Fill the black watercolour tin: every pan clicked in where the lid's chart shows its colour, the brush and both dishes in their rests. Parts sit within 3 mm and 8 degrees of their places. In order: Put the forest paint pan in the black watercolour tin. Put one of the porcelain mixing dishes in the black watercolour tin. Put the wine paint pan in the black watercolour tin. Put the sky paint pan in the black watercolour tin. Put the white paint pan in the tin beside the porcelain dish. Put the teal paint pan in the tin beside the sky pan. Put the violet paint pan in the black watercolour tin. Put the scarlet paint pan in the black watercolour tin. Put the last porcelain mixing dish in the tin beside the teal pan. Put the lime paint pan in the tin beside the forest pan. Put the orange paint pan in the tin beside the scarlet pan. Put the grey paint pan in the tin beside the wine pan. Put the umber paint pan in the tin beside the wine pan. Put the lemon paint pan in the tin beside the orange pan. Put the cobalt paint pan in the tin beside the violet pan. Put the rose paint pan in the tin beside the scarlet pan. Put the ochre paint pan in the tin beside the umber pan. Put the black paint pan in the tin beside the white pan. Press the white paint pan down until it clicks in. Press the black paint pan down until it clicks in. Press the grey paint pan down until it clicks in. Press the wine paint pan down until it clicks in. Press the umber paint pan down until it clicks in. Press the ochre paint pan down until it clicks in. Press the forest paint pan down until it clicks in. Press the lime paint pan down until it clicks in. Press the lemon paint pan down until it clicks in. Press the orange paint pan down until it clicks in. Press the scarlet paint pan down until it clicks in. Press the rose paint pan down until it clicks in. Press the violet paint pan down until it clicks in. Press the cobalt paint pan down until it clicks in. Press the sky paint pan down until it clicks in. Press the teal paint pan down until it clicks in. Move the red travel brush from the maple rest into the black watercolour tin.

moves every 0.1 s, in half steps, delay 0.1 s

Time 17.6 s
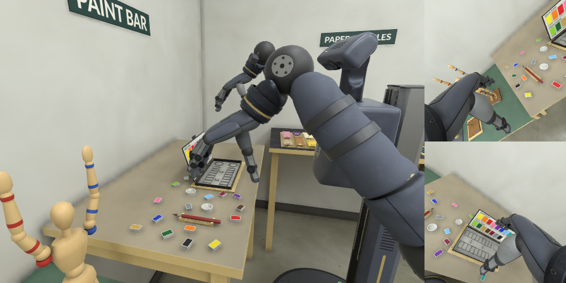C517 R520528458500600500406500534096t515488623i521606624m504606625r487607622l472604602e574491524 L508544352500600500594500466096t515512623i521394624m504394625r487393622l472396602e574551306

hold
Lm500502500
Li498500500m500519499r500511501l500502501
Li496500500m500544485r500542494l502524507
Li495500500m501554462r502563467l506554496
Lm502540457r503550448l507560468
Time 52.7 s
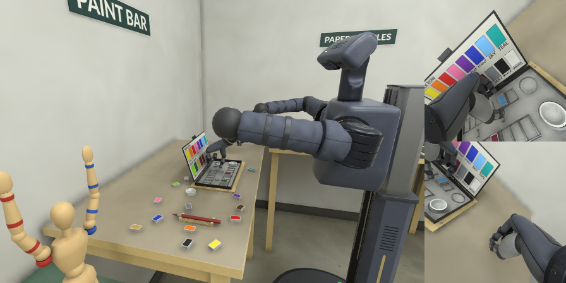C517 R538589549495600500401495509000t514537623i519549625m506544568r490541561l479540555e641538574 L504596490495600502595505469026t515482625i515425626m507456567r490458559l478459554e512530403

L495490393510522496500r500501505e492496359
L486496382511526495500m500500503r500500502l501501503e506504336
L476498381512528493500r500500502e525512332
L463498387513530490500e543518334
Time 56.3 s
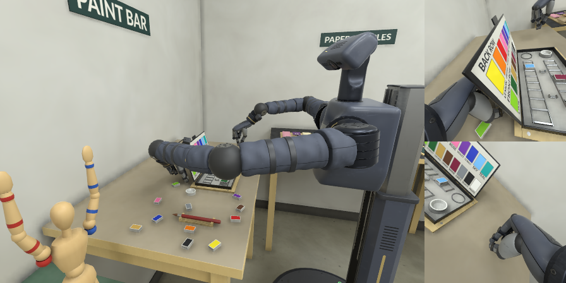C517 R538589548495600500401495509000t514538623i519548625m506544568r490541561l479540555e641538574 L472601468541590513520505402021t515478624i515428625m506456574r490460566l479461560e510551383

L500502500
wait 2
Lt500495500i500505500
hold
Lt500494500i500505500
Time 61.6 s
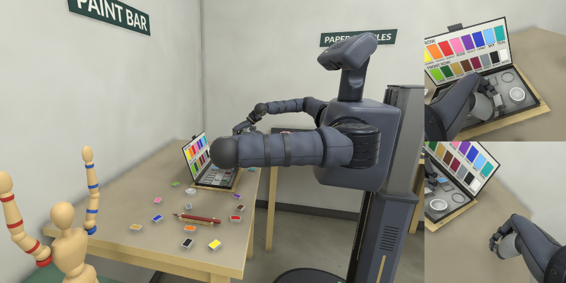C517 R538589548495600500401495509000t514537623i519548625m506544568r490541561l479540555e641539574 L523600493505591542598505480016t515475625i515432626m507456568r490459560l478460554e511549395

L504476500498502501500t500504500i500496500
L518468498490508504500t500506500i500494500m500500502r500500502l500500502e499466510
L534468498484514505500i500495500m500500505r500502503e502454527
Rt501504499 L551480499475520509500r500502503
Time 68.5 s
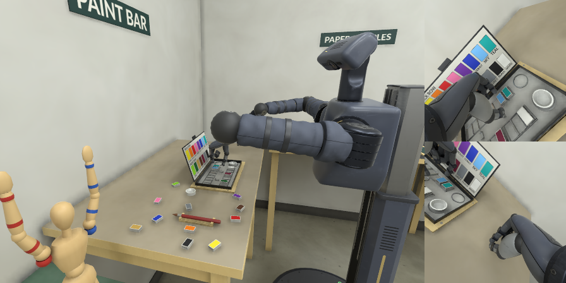C517 R538589548495600500401495509000t514537623i519548625m506544568r490541561l479540555e641538574 L508593489494600500585505447023t515480625i515427626m506456572r490460564l479462557e511532398

L520500422496564505500
L521500424496566505500
L521500424497566502500l500499501
L520500422498564504500
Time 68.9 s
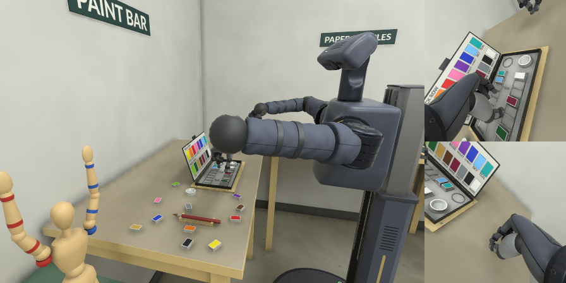C517 R538589548495600500401495509000t514537623i519548625m506544568r490541561l479540555e641538574 L512593472491600501549506413022t515479625i515427626m506457574r490460566l479462559e511531373

L520500422498562504500
L519502425498562504500e534488415
L518500430500560504500
L517500433500558504500
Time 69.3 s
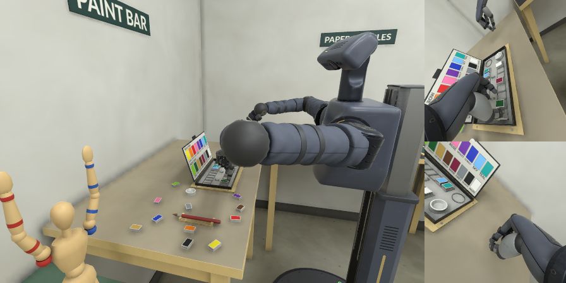C517 R538589548495600500401495509000t514537623i519548625m506544568r490541561l479540555e641538574 L517594455488599505503505400022t515479625i515427626m506457574r490460566l479461559e518529351

L516502431499556503500e532540438
L517504428499558503500e532548442
L517508428502560503500e531536455
L514514439501552502500
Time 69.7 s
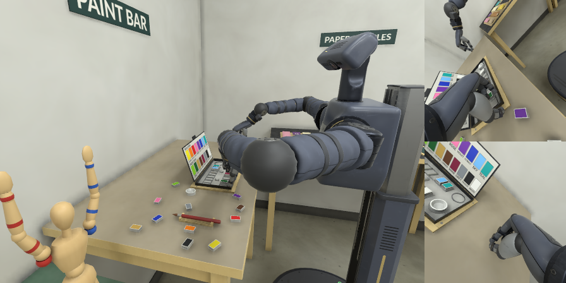C517 R538589548495600500401495509000t514537623i519548625m506544568r490541561l479540555e641538574 L521594440488599511461505408022t515479625i515427626m506457574r490460566l479461559e526536337

L510518456500538500500
L506516475498522501500
L503512489
L500508496499502498500
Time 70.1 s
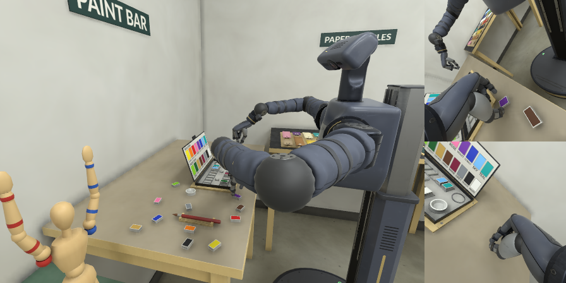C517 R538589548495600500401495509000t514537623i519548625m506544568r490541561l479540555e641538574 L523597431490598516436505424022t515479625i515427626m506457574r490460566l479461559e530540331

hold
hold
hold
L500510500498502501500t500494500i500507500
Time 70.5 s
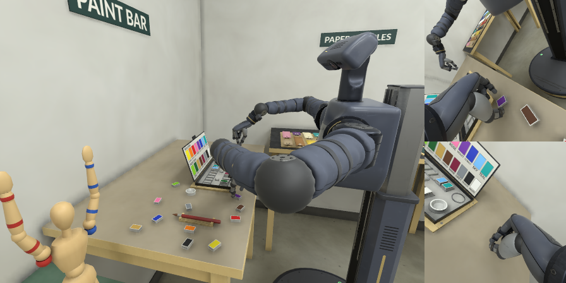C517 R538589548495600500401495509000t514537623i519548625m506544568r490541561l479540555e641538574 L523598430491598515435506424022t515479625i515427626m506457574r490460566l479461559e530540331

L501520497
L501520497t500495500i500507500
L499516498t500495500i500507500
L500510500t500495500i500507500
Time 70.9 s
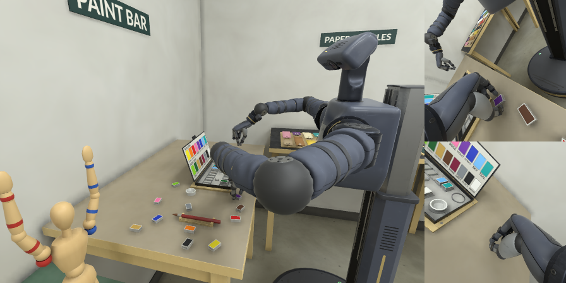C517 R538589548495600500401495509000t514537623i519548625m506544568r490541561l479540555e641538574 L523601430490598515434505425014t515474625i515433626m506457574r490460566l479461559e530541332

Lt500495500i501508500
Lt500494499i501508499
Lt501497499i501504499
L500504500t501493498i501507498m500500499r500500499l500500499
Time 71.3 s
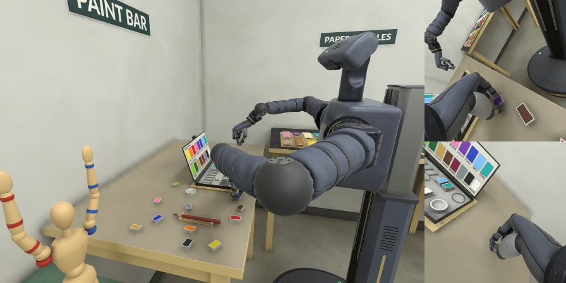C517 R538589548495600500401495509000t514537623i519548625m506544568r490541561l479540555e641538574 L523602430490598515434504425008t514471625i516440626m506456574r490460566l479461560e530541332

L500502500t501491498i501508497m500500497r500500497l500500497
L500496500l501500497
L499480506502500499500t501490498m500500497r500500497
L493464516502498499500t501492498i501507498m500500497r500500497l501499498
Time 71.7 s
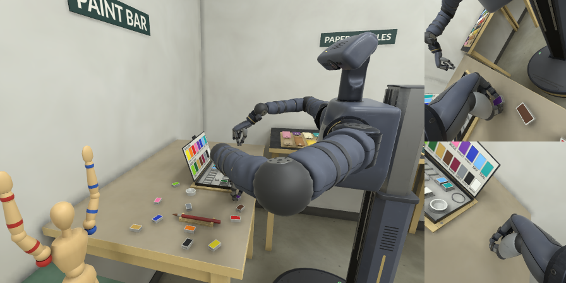C517 R538589548495600500401495509000t514537623i519548625m506544568r490541561l479540555e641538574 L523601430490598515434505425007t515471625i516442626m506456572r490460563l479461557e530541332

Rt501504499 L484462538500490500500t501494499i501505499m500500497l500500498
L475470562500484500500m500500497r500499498l500499498e466478544
L464484586500480500500i501506498e453476569
L456494600500476500500e450484583
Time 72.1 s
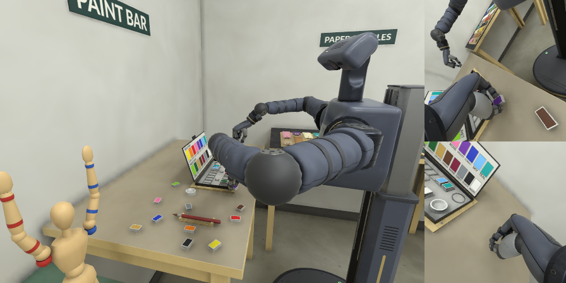C517 R538589548495600500401495509000t514538623i519549625m506544568r490541561l479540555e641539574 L520594438489598515439505421007t515471625i516441626m506456568r491460561l479460555e525538337

L453500607501472502500e454486592
L454502608501472502500e460484595
L455502606501474502500t501493498e467486598
L456506600501474502500t501492498i501507498e475488593
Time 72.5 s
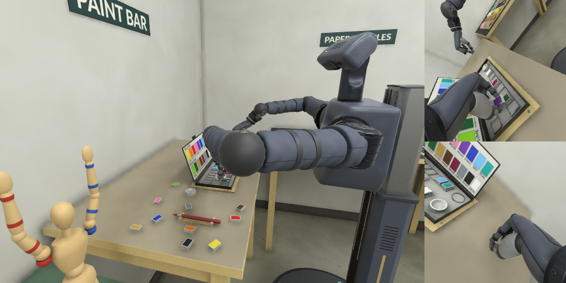C517 R538589548495600500401495509000t514538623i519549625m506544568r490541561l479540555e641538574 L510594461487598512456505410008t515471625i516441626m506456568r491459560l479459554e515534358

Ri500501500 L464510582501478502500t501491498i501508498m500500499r499499499e484490581
L473512559501484502500t501491498m500500498l500500499
L485512533r500499498
L494510513t500492498l500500499
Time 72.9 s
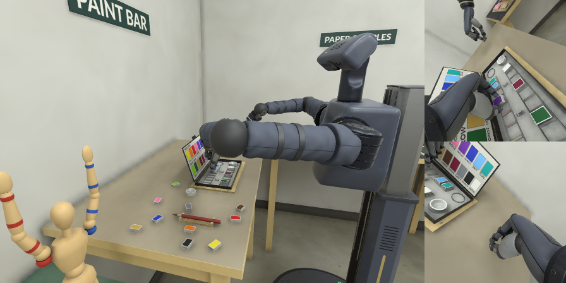C517 R538589548495600500401495509000t514538623i519549625m506544568r490541561l479540555e641539574 L502596479485598509471505404007t515470625i516441626m506456567r490459559l479459554e511533375

L497504502501498502500t500493499i501507498
Rt501503499 L500502500t501494499i501506498m500500501r500500501
Ll500500501
hold
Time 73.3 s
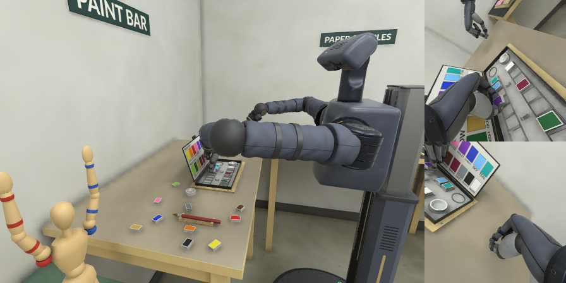C517 R538589548495600500401495509000t514538623i519548625m506544568r490541561l479540555e641539574 L501597481484598510472505404007t515471625i516441626m506456566r490458558l478459553e511533377

Rt500503499 Lm500500501r500500501
hold
hold
L503508501500496500500
L504516502500492500500
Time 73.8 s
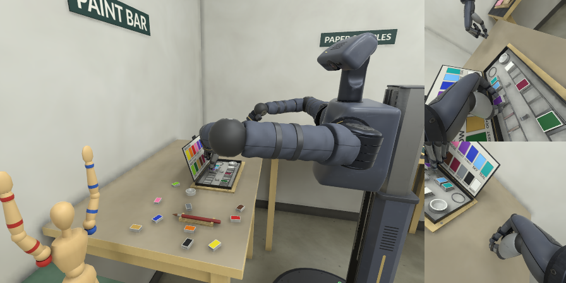C517 R538589548495600500401495509000t514537623i519548625m506544568r490541561l479540555e641539574 L501597481484598510473505404008t515471625i516441626m506456567r490458560l478459554e511533377

L504518502500494500500
L501514502
L500508500
Ri500502500
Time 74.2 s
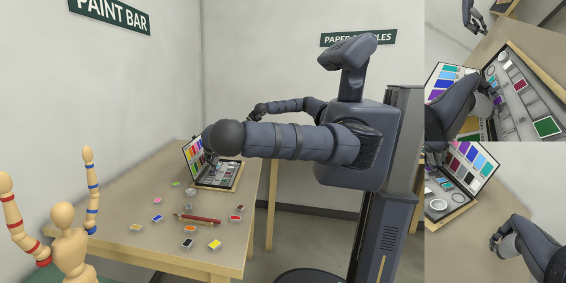C517 R538589548495600500401495509000t514537623i519548625m506544568r490541561l479540555e641539574 L501600481484598509476505403007t515471625i516441626m506456567r490458560l478459554e510533378

hold
hold
Lt500497499i500503499
L500500500t501500500i500499500
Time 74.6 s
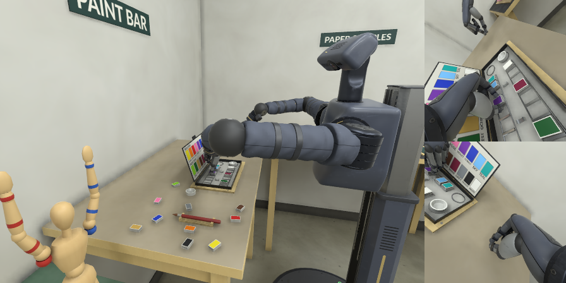C517 R538589548495600500401495509000t514537623i519548625m506544568r490541561l479540555e641539574 L501600481484598509476505403007t515471625i516441626m506456567r490458560l478459554e510533378

Lt500502500i500499500
L500498500t500503500i500498500
L501488497t500504500i500496500
L503476489502504499500t500507500i499491500m500500502r500501502l500500501
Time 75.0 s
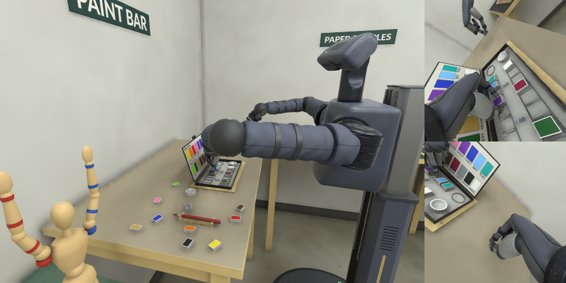C517 R538589548495600500401495509000t514537623i519548625m506544568r490541561l479540555e641539574 L501600481484598509476505403011t515473625i516439626m506456568r490458560l478459554e510533378

L506470468501514497500t500511500i499485500r500500502l500500502
L509470443498524497500t500507499m500500502r500500502
L515482411497536495500m500500502r500500502l500500502e512518429
L520492389496548493500m500501504e518528418
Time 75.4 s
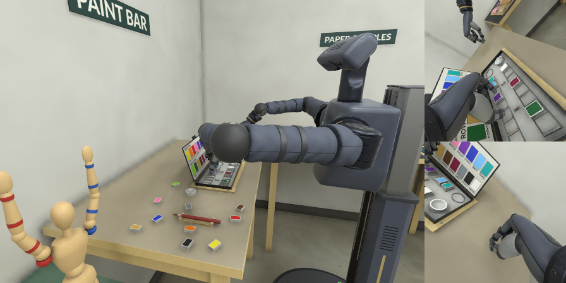C517 R538589548495600500401495509000t514537623i519548625m506544568r490541561l479540555e641539574 L503594472487599510463505407028t515483624i515424626m506456570r490459562l478459556e511534370

Re498500501 L523498378496552493500i500500499r499500502l500500502e524526421
L522502373496554493500m500500503r499500502e528520424
L522500373495554492500r500500502e529514433
L523498375493556493500l501501501e528504443
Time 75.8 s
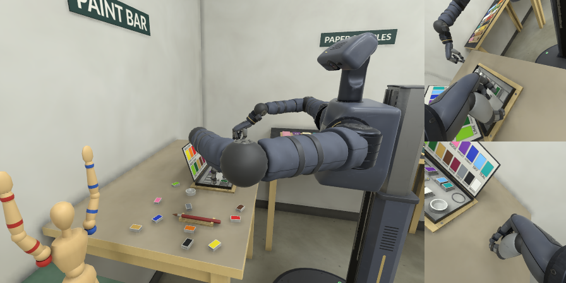C517 R538589548495600500401495509000t514537623i519548625m506544568r490541561l479540555e641539574 L508594445496599511431505428028t515483624i515424625m506457574r490459564l478459558e517539353

L525500374492556495500r500501501e528502447
L525502374492554495500e528502454
L523504378491554496500l500501501e527502457
L522508383491552496500e528502461
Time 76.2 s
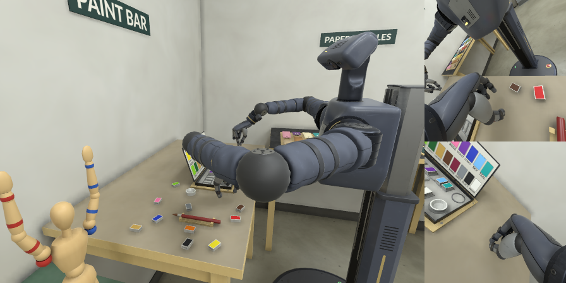C517 R538589548495600500401495509000t514537623i519548625m506544568r490541561l479540555e641538574 L514594417503600507408505462028t515483624i515424625m506456574r490460566l479460559e524540340

L518512404492542498500e523502469
L513516431493530500500e519502477
L508516460494518499500
L504514483
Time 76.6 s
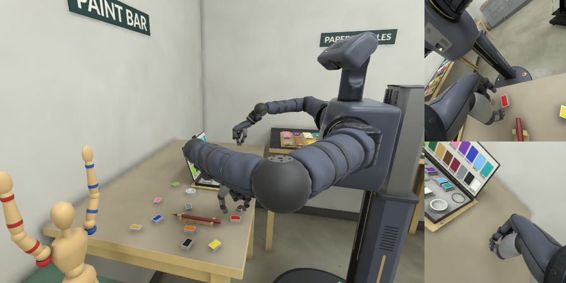C517 R538589548495600500401495509000t514537623i519548625m506544568r490541561l479540555e641538574 L518596398505600502401505489028t515483624i515424625m506456574r490460566l478461560e529541332

L501508494
L499504498
hold
hold
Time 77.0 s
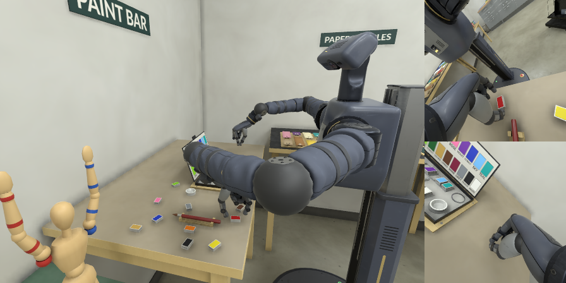C517 R538589548495600500401495509000t514537623i519548625m506544568r490541561l479540555e641538574 L518598397505600501401505490028t515483624i515424625m506456574r490460566l478461560e530541332

hold
L499508503t500495500i500504500
L499516503
L500518500i500504500
L500516500t500497500i500504500
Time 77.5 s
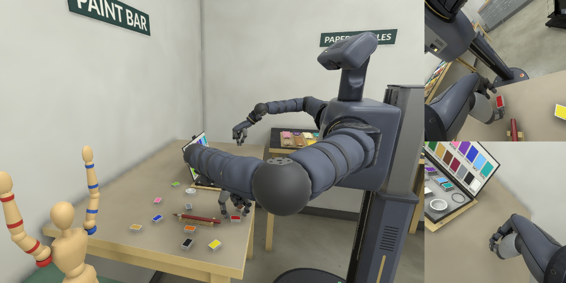C517 R538589548495600500401495509000t514537623i519548625m506544568r490541561l479540555e641538574 L518600397505600501401505490023t515479624i515426625m506456574r490460566l478461560e529542332

Lt500497500i500504500
L500502500i500504500
Lt500497500i500504500
Lt500497500i500504500
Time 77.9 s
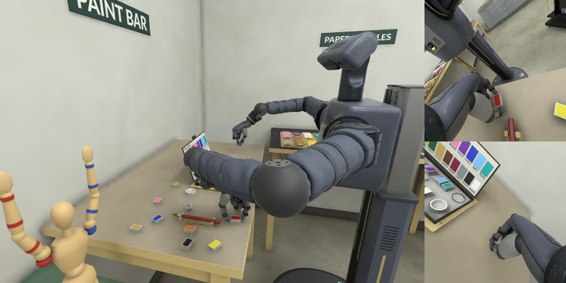C517 R538589548495600500401495509000t514537623i519548625m506544568r490541561l479540555e641538574 L518602397505600501401505490018t515476624i515431625m506456574r490460566l478461560e529543332

Lt500496500i500504500
L500498500t500498500i500502500
L500494500t501494499i501506499m500500497r500500498l501499498
L499480503500498500500i501506498r500500497
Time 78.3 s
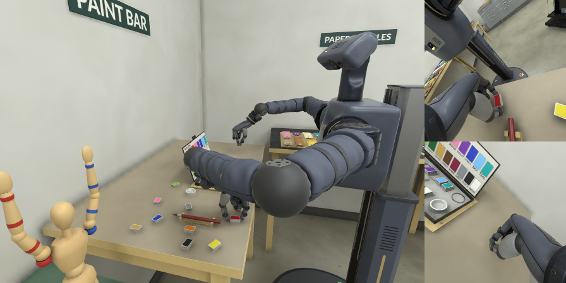C517 R538589548495600500401495509000t514537623i519548625m506544568r490541561l479540555e641538574 L518602397505600501401505490016t515476624i515433626m506456574r490460566l478461560e529543332

L498466508500492500500t500492498i501508498m500500497l501500497
L495464519500480500500m500500497r500500497l500500498
L492470529500464500500m500500497r500500497l500500498
L487484543500448500500m500500497r500500497l500500498e505490497
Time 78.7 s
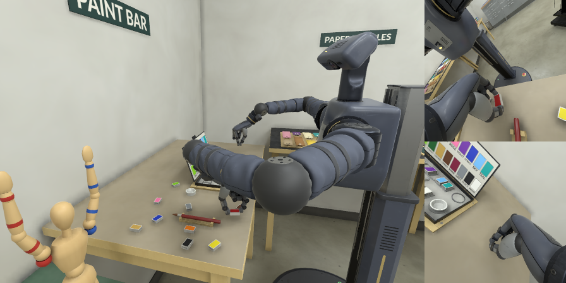C517 R538589548495600500401495509000t514537623i519548625m506544568r490541561l479540555e641538574 L518596399505600501402505483015t515475624i515434625m507456570r490460563l479460556e530541332

L485494552500438500500
L484498554500434500500m500500497r500499498l501499498
L484500557500432500500
L484502557501430502500
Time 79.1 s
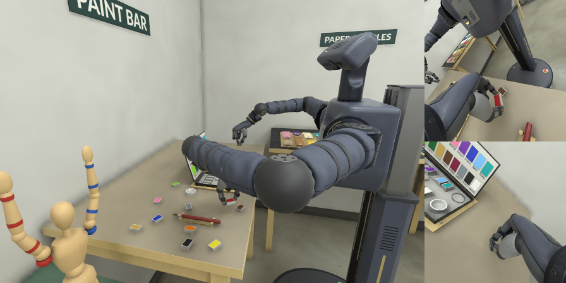C517 R538589548495600500401495509000t514537623i519548625m506544568r490541561l479540555e641539574 L514593410504600502419505442015t515475624i515433625m507456567r490460560l479460554e530540331

L484502557503430501500m500499498r500499498l500499499e509492492
L485500559503432501500
L485500559501432502500
L484502557500430500500
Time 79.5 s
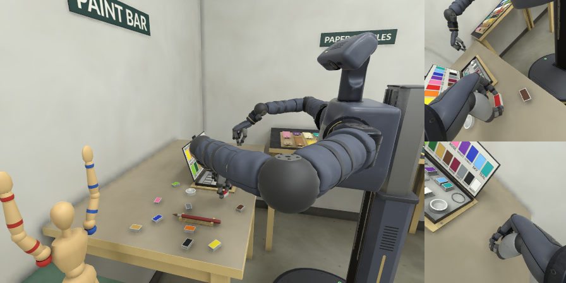C517 R538589548495600500401495509000t514537623i519548625m506544568r490541561l479540555e641539574 L510594423502600504459505409015t515475624i515433625m507455564r490459558l479459553e531539330

L484500557500430500500
L486500553501436502500
L488500552499440503500
L488500552499440503500
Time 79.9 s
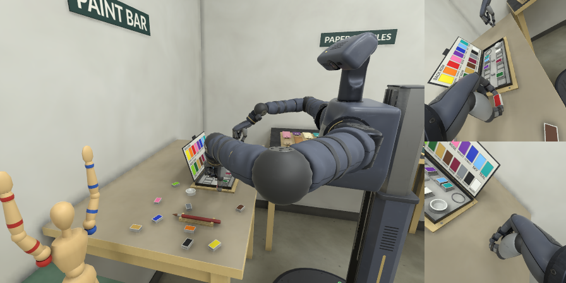C517 R538589548495600500401495509000t514537623i519548625m506544568r490541561l479540555e641539574 L507594435500600505510505401015t515474624i515433625m507455564r490458558l479458552e529536333

L486500553501438502500e466502544
L486500553501436502500
L485500556500432500500
L482500558501430502500
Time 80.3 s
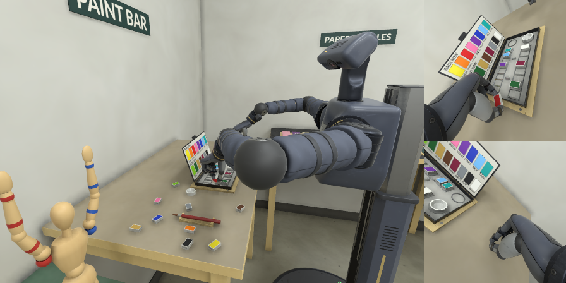C517 R538589548495600500401495509000t514538623i519549625m506544568r490541561l479540555e641538574 L504594447498600504553504416015t515474624i515433625m507455564r490458558l479458552e521536344

L483498560501430502500
L484502557500430500500e465500614
L484504554500432500500e474496617
L487508548498442501500
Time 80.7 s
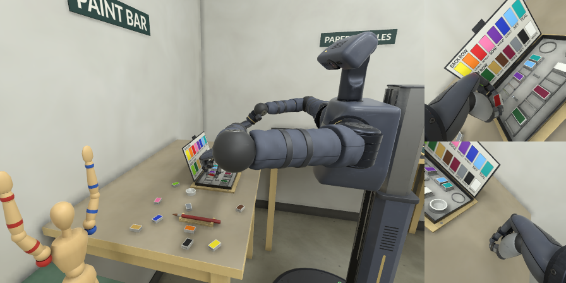C517 R538589548495600500401495509000t514538623i519549625m506544568r490541561l479540555e640538574 L500594460496600503589505454015t515474624i515433625m507455564r490458558l479458552e512536367

L491510539498454501500
L494512525500470500500
L497512511500486500500
L498508501
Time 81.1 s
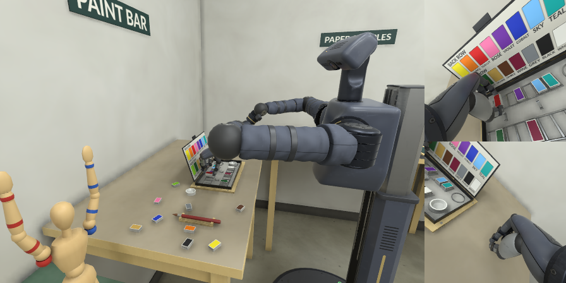C517 R538589548495600500401495509000t514538623i519549625m506544568r490541561l479540555e641539574 L497596468495600501599505488015t515474624i515433625m507455564r490458558l479458552e510538385

Rt501504499 L499504498501498502500
hold
hold
hold
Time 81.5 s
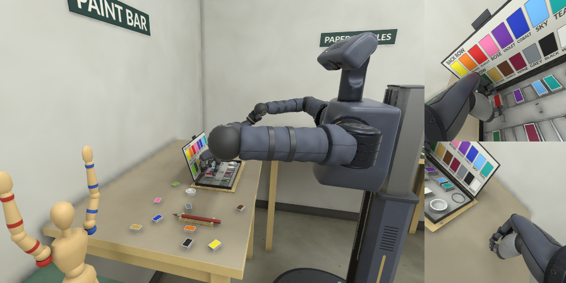C517 R538589548495600500401495509000t514538623i519549625m506544568r490541561l479540555e641539574 L497597468494600501599506491015t515474624i515433625m507455564r490458558l479458552e510539386

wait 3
L501506502500508500500
L501512502500514500500
L502516499500512500500
L502516499500508500500t502493499r500499500
